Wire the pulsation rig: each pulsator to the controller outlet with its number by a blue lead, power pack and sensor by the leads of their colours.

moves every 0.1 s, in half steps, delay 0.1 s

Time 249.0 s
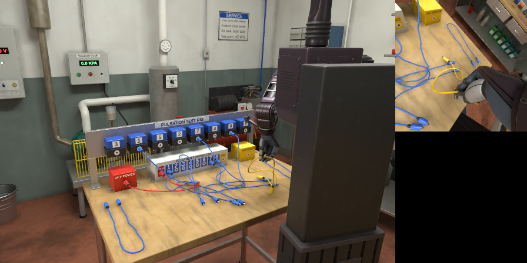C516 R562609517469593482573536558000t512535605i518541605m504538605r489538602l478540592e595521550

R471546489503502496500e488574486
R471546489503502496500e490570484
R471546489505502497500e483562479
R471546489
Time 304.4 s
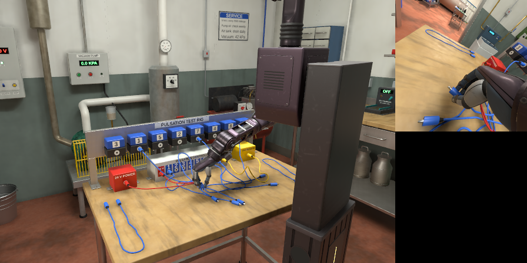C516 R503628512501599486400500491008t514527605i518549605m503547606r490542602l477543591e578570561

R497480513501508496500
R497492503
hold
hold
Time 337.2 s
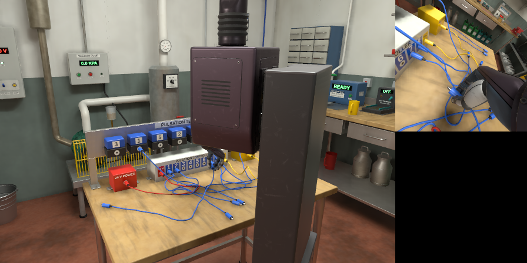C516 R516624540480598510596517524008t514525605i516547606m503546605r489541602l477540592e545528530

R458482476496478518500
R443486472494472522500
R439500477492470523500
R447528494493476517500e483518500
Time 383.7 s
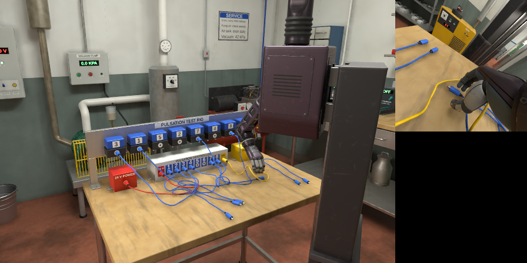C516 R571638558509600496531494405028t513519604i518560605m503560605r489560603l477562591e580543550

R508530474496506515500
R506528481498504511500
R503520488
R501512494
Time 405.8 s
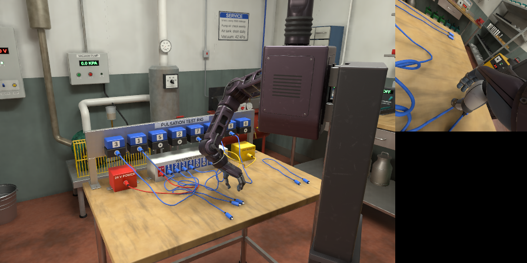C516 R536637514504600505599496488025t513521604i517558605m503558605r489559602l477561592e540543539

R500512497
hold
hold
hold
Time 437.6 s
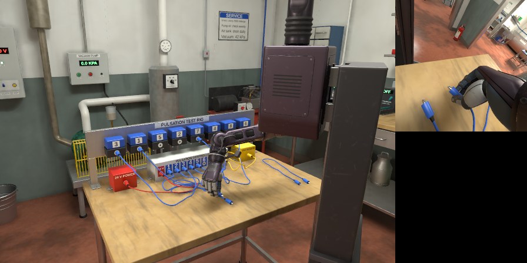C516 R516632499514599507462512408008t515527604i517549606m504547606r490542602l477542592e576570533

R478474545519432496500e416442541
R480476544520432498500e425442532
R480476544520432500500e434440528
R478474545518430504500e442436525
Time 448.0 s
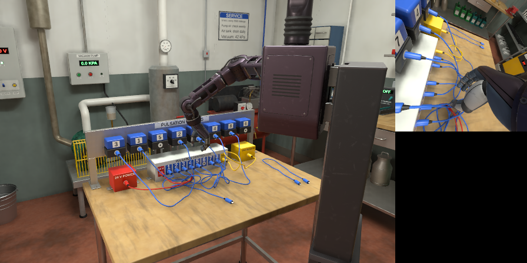C516 R502606550475596516596527489028t513519604i518560605m504560605r489560602l477562592e543521546

R538526453497574490500
R538524453496572491500
R536524454494572492500
R536524454491572491500
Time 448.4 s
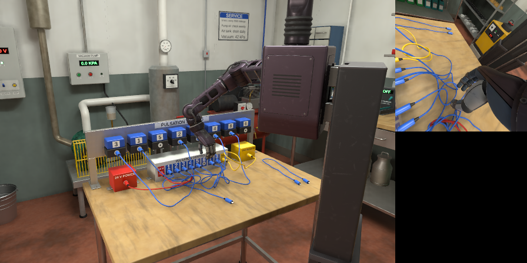C516 R510612541492597522578519441028t513519604i518560605m504560605r489560602l477562592e546526547

R539524455491572491500
R539524455491572494500
R538524457490572497500
R538526457490572497500
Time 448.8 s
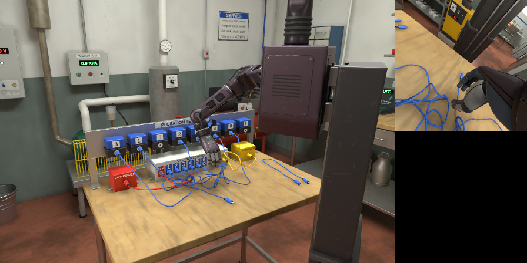C516 R519617532507599516538512408028t513519604i518560605m504560605r489560602l477562592e555531550

R540526456489572498500
R540524456490570500500
R540524456488572501500
R540524456490572503500
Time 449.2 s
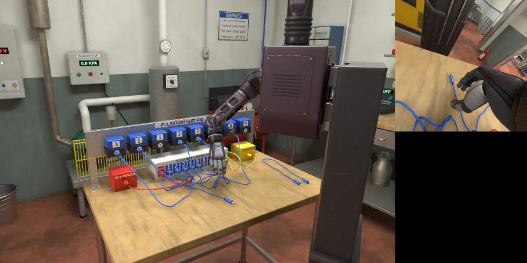C516 R527623522513599502486504401028t513519604i518560605m504560605r489560602l477562592e569534552

R539524459491570504500
R538526457491568504500
R532528459492562506500
R522530462495550506500
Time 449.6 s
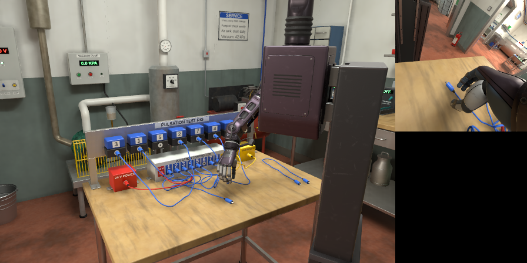C516 R535629514508599490441497420028t513519604i518560605m504560605r489560602l477562592e584536551

R509532469496536505500
R497530475497520502500
R491524484498508501500
R490514490
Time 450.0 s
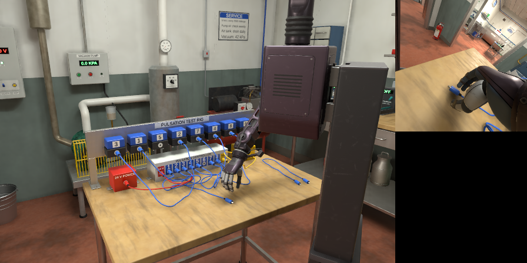C516 R535635509504599486427494432028t513519604i518560605m504560605r489560602l477562592e586541550

hold
R498502497
R500500497
hold
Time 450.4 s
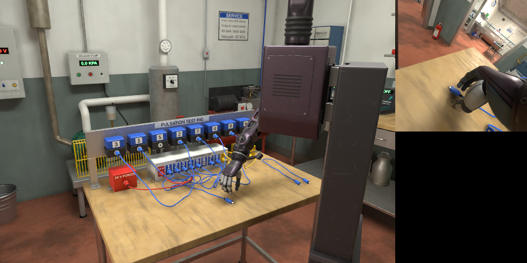C516 R535636508504599487427494432028t513519604i518560605m504560605r489560602l477562592e585542549

hold
hold
hold
R497500500
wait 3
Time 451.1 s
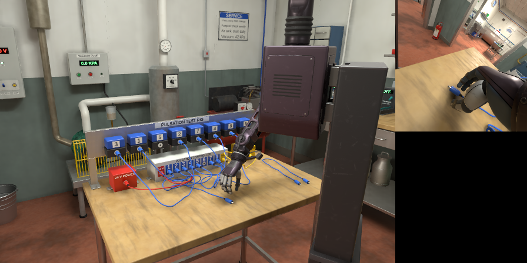C516 R535636508504599487427494431028t513519604i518560605m504560605r489560602l477562592e585542549

R495502494
R491508491
R482518486501502502500
R475528483
R478532484502502499500
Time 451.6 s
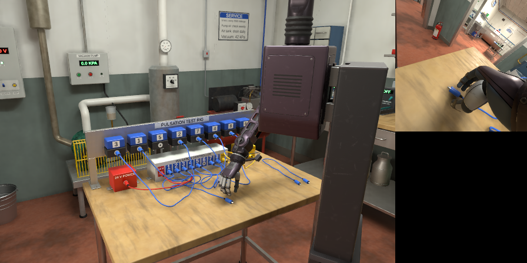C516 R532639506503599487427493432028t513519604i518560605m504560605r489560602l477562592e581546548

R486530488
R493520493
R496512495
hold
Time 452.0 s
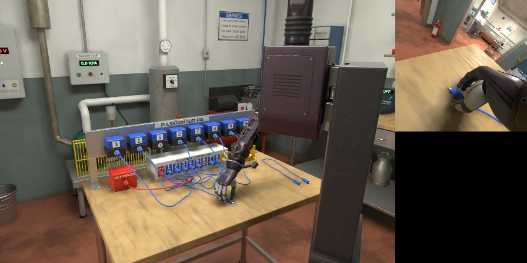C516 R529644505504599487426494432028t513519604i518560605m504560605r489560602l477562592e578550547

hold
R499502498
hold
Rt500504500i500495500m500496500r500494500l500496500
hold
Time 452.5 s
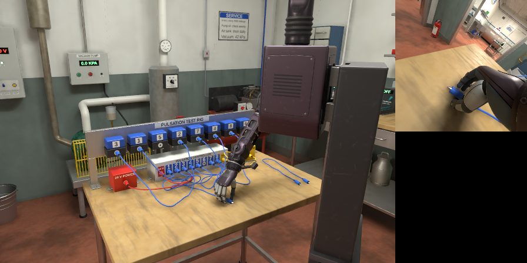C516 R529644505504599487426494432027t513519604i518559605m504559605r489559602l477561592e578550547

Rt500504500i500495500m500496500r500494500l500496500
R498500497t500505500i500495500m500496500r500494500l500495500
Ri500495500m500496500r500494500l500495500
Rt500505500i500495500m500496500r500494500l500494500
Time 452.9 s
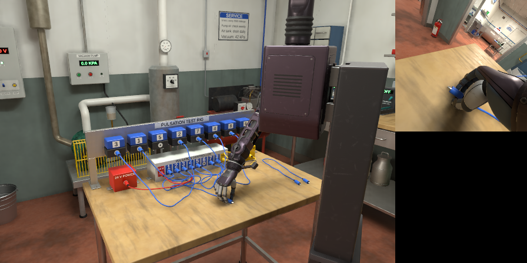C516 R529644505504599488426494432017t513523605i518551605m504553605r489550603l477554592e578550547

Rt500505500i500495500m500495500r500494500l500494500
Rt500505500i500494500m500496500r500494500l500494500
Rt500506500m500495500r500495499l500494500
Rt500501499i500500499m500495500r500494499l500494500
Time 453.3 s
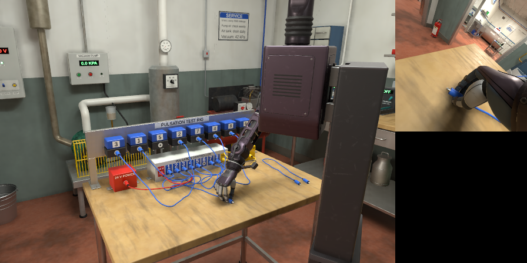C516 R529644505504599487426494432011t513524605i518548606m504549605r489544603l477548592e578550547

Rm500497500r500494499l500494499
Rt500511497i499493498m500499499r501497500
Rt501518495i499489497m500498498
Rt501523493i499486496m500496498r501499499
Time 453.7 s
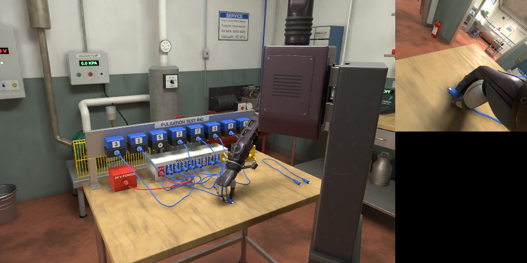C516 R529644505504599487427494432009t514525605i517547606m504547605r490541603l477542591e578550547

Rr500498499
Rr500497498
hold
Rt501522493
hold
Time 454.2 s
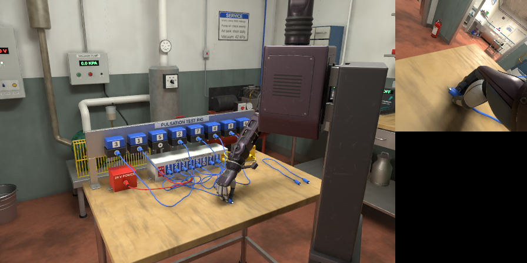C516 R529644505504599487427494432008t514526605i518547607m504547605r489541602l477542591e578550547

hold
hold
Rt501522492i499485495m500495498l500499500
hold
R500498497
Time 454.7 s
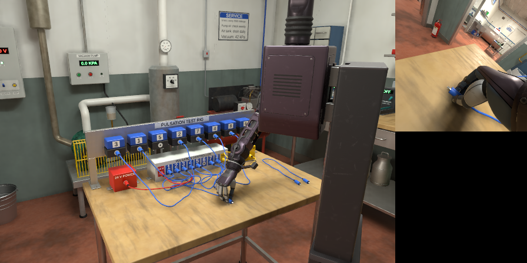C516 R529644505504599487427494432008t514526605i518548607m503547605r489541602l477541591e578550547

R499494496
R496484495500496500500
R490472493502488499500
R482462486505474496500
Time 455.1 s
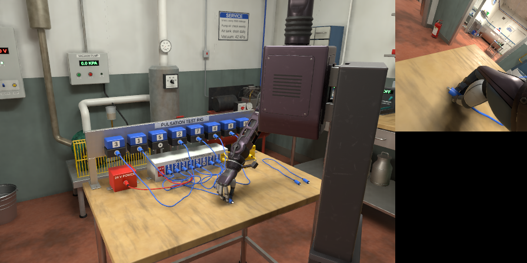C516 R529642504504599487428494431008t514526605i518548607m503547605r489541602l477541591e576547548

R473458480508460494500
R464460474513446491500
R458462469516434491500e387456488
R455464468519430492500e408476478
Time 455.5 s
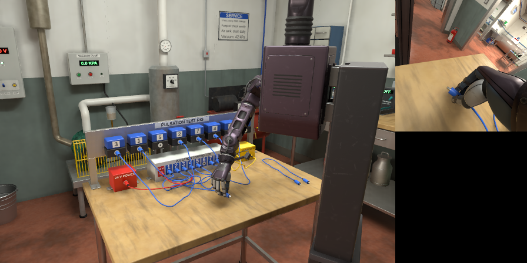C516 R523634500511599497454502411008t514526605i518548607m503547605r489541602l477541591e555537548

R457464467520428493500e424490474
R458464466520428498500e433500469
R457464464520428500500e429498463
R457464464518426502500e421488456
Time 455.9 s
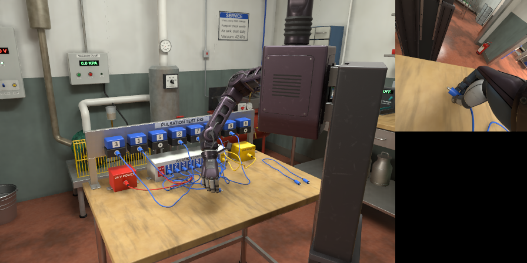C516 R514626494510598517505517402008t514526605i518548607m503547605r489541602l477541591e539535542

R460464465518428504500
R461464467517428507500
R465468469516432508500
R471472474513442508500
